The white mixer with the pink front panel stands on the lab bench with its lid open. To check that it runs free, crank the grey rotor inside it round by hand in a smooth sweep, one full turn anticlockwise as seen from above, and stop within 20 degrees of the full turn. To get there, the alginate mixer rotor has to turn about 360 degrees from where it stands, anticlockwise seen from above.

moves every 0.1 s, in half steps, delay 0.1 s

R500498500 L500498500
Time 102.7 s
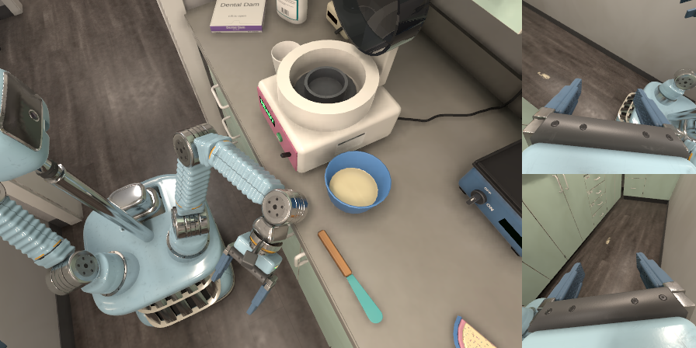C562 R342676227566546441439489422094e286676335 L468677268447558438424500565094e443664358

R500494500 L498494500
R500482500e500484500 L498482500e500484500
R498466502e500468500 L498464500e500466500
R498450502e500454500 L500450500e500454500
R498440500e502450498 L500440502e500452498
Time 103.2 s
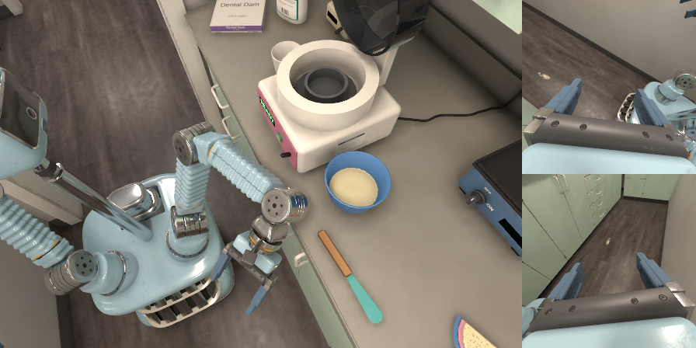C562 R342672227566546441439489422094e287671335 L468673268447558438424500565094e444659358

R500440500e502450496 L500440502e500452498
R500448500e500452498 L500446500e500452498
R500452500e500454500 L500452500e500454500
R498454500e500456500 L498454500e500454502
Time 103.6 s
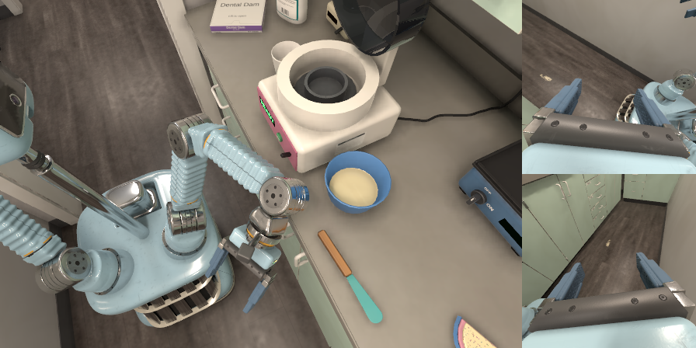C562 R342661227566546441439489422094e287661334 L468662268447558438424500565094e444650357

R498452502e500454500 L498452500e500454502
R498454502e500454502 L498452500e500454500
R500456500e500456502 L500456502e500454502
R500466500e498458504 L500464502e498454504
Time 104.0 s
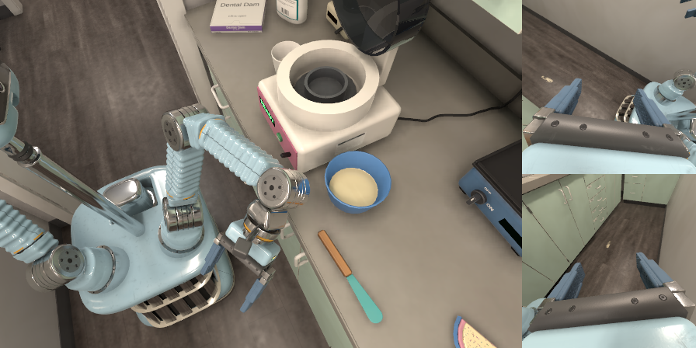C562 R342652227566546441439489422094e287652334 L468653268447558438424500565094e444641358

R500480500 Le500470504
hold
hold
hold
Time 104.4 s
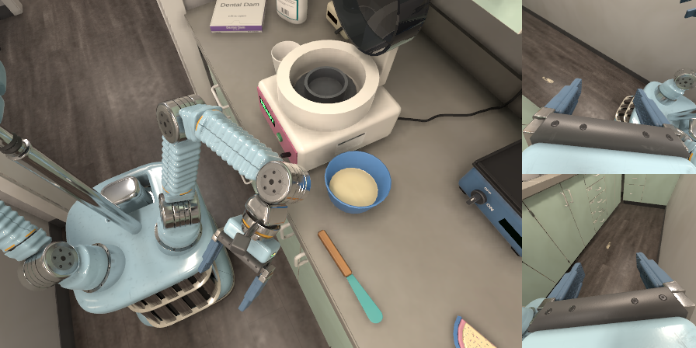C562 R342649227566546441439489422094e286649335 L468651268447558438424500565094e443637358

hold
hold
L502486504500494500460
L507476513502486498460
L514460523504474496460
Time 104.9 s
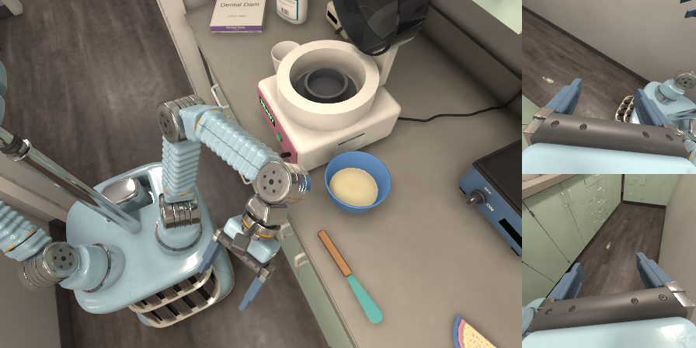C562 R342649227566546441439489422094e287649335 L468649269449558437422500563081e443637359

L521450532506466497460
L523442538508462497460
L524442540508460497460
L524442542508458497470
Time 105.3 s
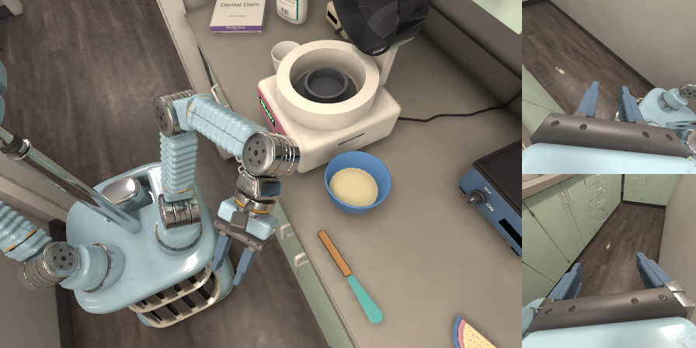C562 R342649227566546441439489422094e287649335 L472640275465562430410499544023e438637365

L524444544508458497500
L524446546508460497500
L526448547509460495500
L526450549509460495500
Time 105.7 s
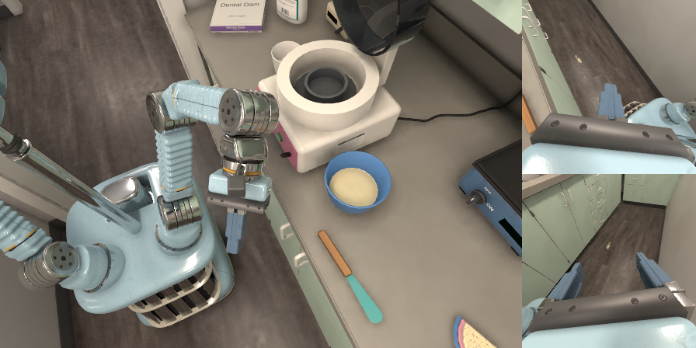C562 R342649227566546441439489422094e287649335 L477630284486567427402499518000e434637366

L525450553506460497500
L525452555506460497500
L527454557508460497500
L527458559509460495500
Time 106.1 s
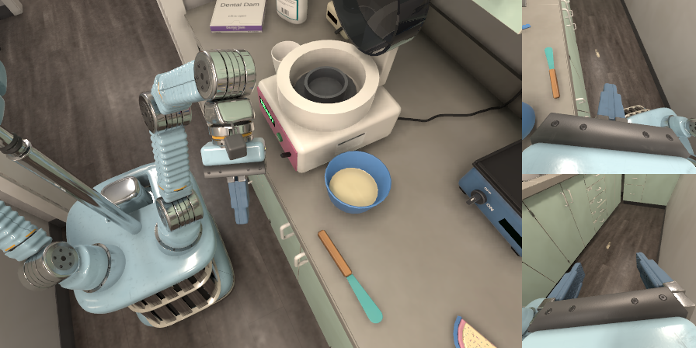C562 R342649227566546441439489422094e287649335 L482622293505570429400501494000e431636366

L529460559508460497500
L528462563508460497500
L528464563508460497500
L528468565509460495500
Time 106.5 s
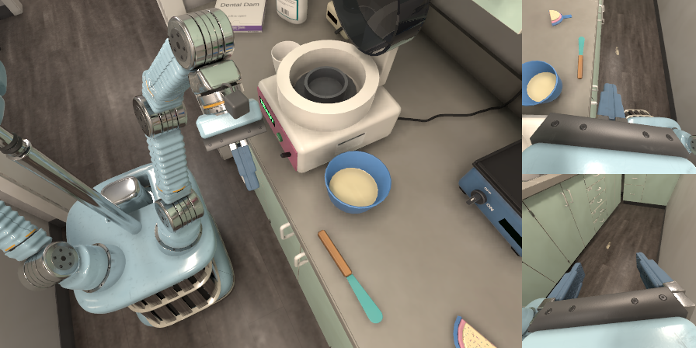C562 R342649227566546441439489422094e287649335 L487614304525574437406505467000e429635362

L530472567509460495500
L532476569508460497500
L532478569508460497500
L534482571510460497500
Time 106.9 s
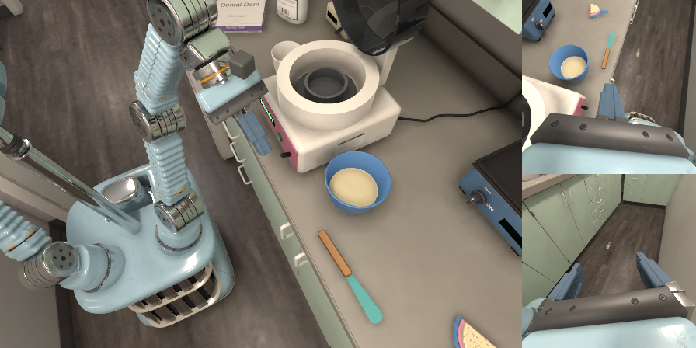C562 R342649227566546441439489422094e287649335 L493609318543576450418509444000e430633358

L534486571511460495500
L536492572509458495500
L535494574508458497500
L537498574508458497500
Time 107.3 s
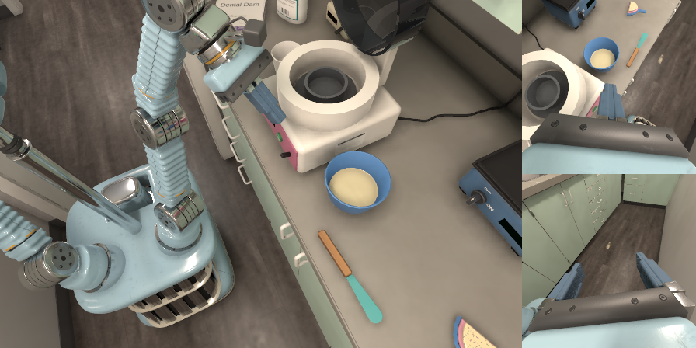C562 R342649227566546441439489422094e287649335 L500606333557577471439515422000e432633353

L540502572510460497500
L540506570511460495500
L540508570509460495500
L540512566509460495500
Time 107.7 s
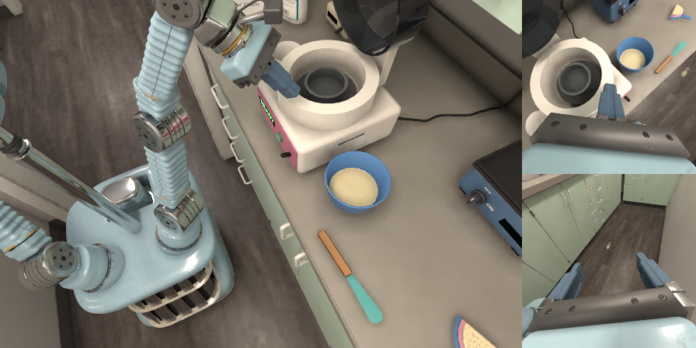C562 R342649227566546441439489422094e287649335 L507607347564576492462521410000e432632352

L539516562508462497500
L533516551508466497500
L528514543506472497500
L519508530504480498500
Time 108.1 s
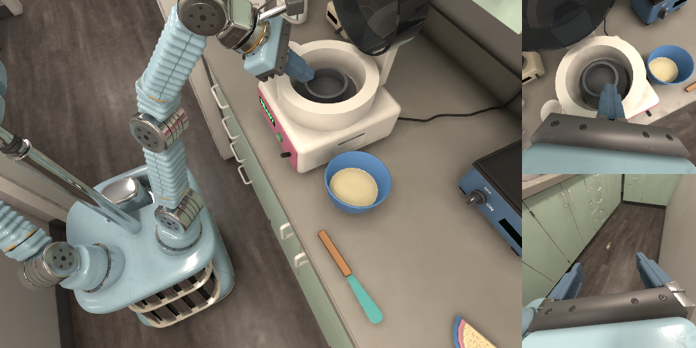C562 R342649227566546441439489422094e287649335 L514611359565575511486527405000e431632352

L512504517502490498500
hold
L502500502500498500500
hold
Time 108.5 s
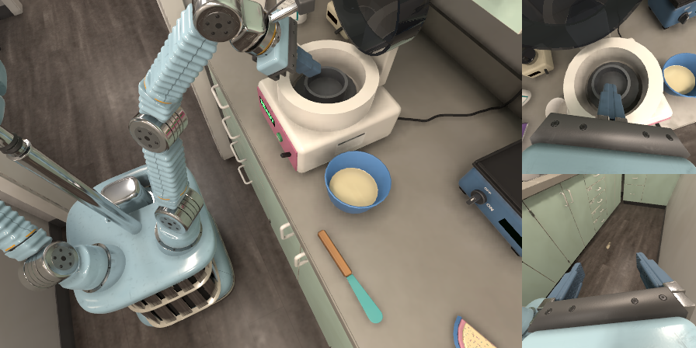C562 R342649227566546441439489422094e287649335 L517612362565574516492528404000e431632352

hold
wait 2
L498496500
L498494500
hold
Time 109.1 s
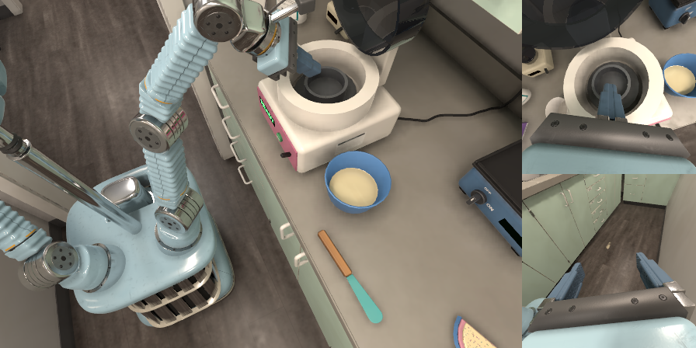C562 R342649227566546441439489422094e287649335 L517612362565574517493528404000e432632352

hold
hold
L498500498
L498504498
L498508498500500502500
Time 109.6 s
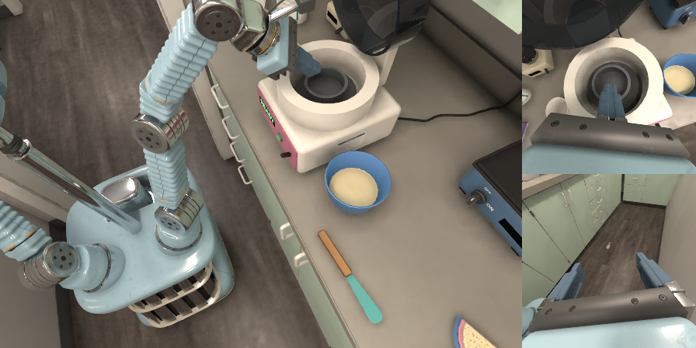C562 R342649227566546441439489422094e287649335 L517612362565574517493528404000e431632352

L496510500500500504500
L496510500
L496508500500500502500
L498508500500500502500
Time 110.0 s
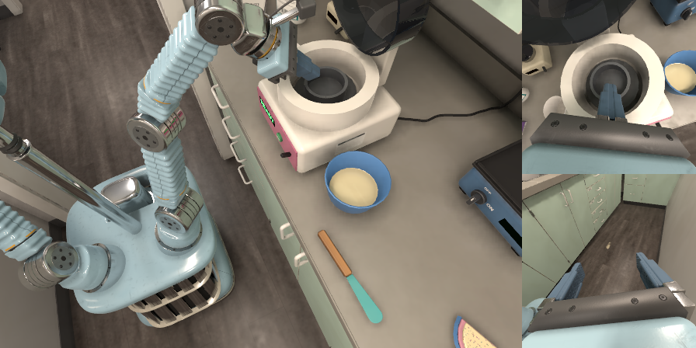C562 R342649227566546441439489422094e287649335 L516614362563576517492527404000e429632353

L500508498
L500510498
L498510500
L498510500
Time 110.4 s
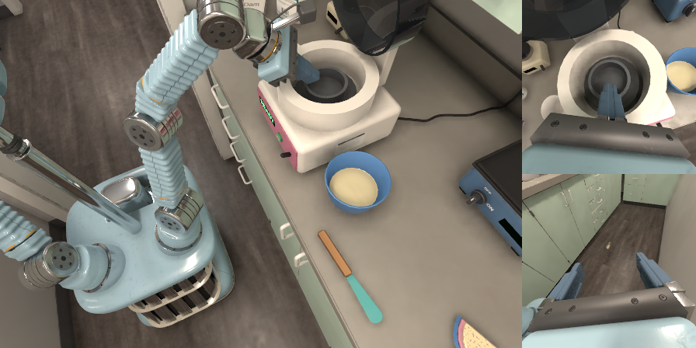C562 R342649227566546441439489422094e287649335 L516616361563576517492527404000e427632354

L498508500e493502511
L498508500
L498510500
L500496500
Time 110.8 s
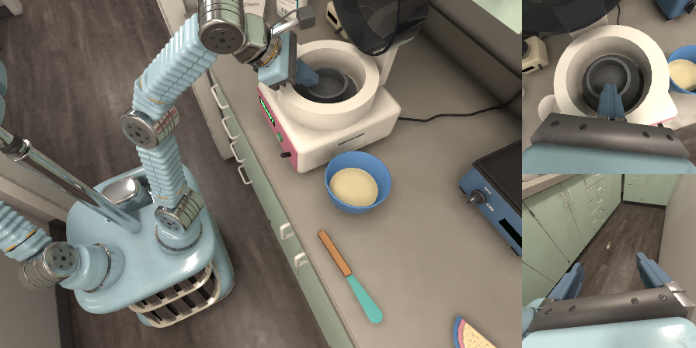C562 R342649227566546441439489422094e287649335 L516618361563576517492527404000e426632355

L500496500
hold
hold
hold
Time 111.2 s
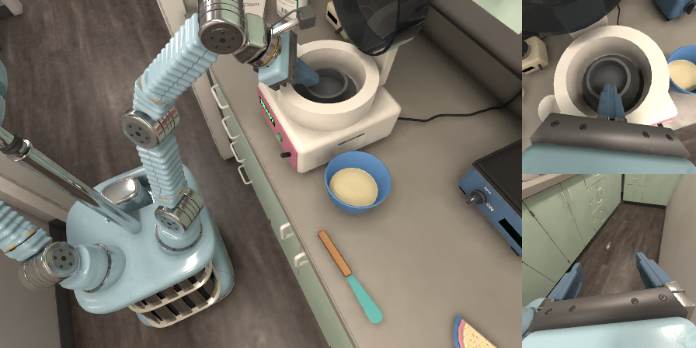C562 R342649227566546441439489422094e287649335 L516618361563576517492527404000e426632355

hold
L500500496
L501504492
L506504482
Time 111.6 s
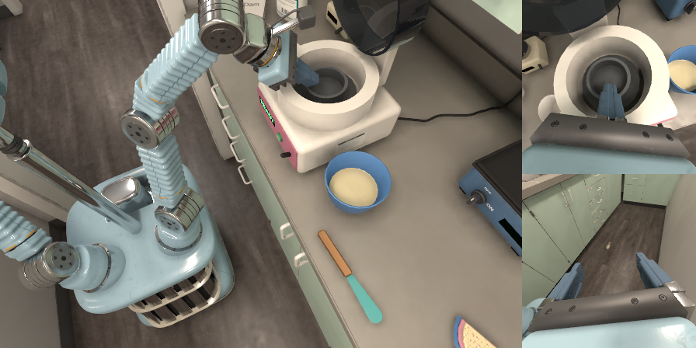C562 R342649227566546441439489422094e287649335 L516618361563576517492527404000e426632355

L512504475
L521502470502500500500e514496477
L529502472e517496471
L536502475500500498500e520498474
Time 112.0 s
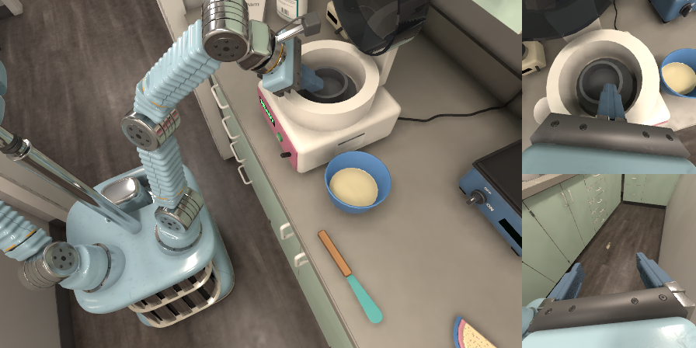C562 R342649227566546441439489422094e287649335 L519618356563575518493528404000e428632351

L542504482500502496500e524500484
L543504492500502496500
L544504500503500494500
L543504508503500494500
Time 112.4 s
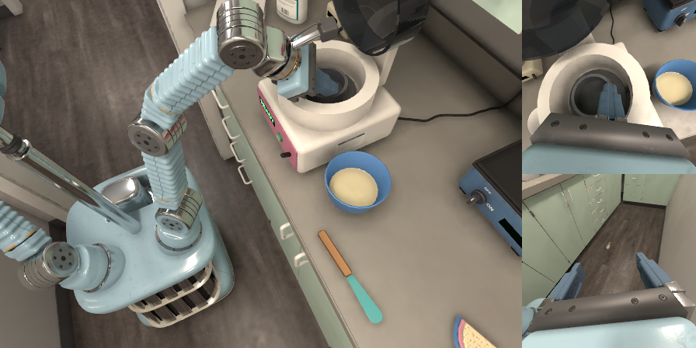C562 R342649227566546441439489422094e287649335 L527618354566573518494529405000e433632349

L541502518503500494500
L536504525500500496500
L531504531500500496500
L523504536
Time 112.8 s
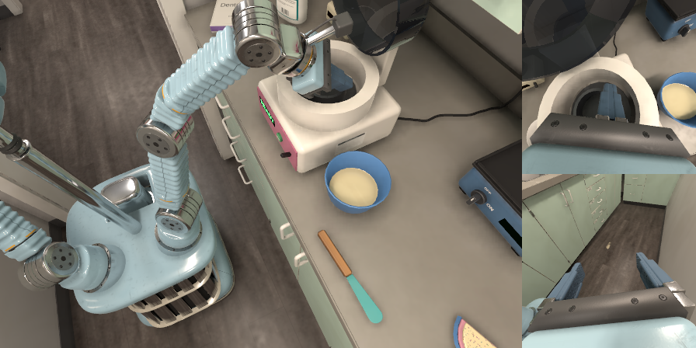C562 R342649227566546441439489422094e287649335 L533618357568571518495530405000e436633349

L516502542502500498500
L506504543
L498504544
L488504541
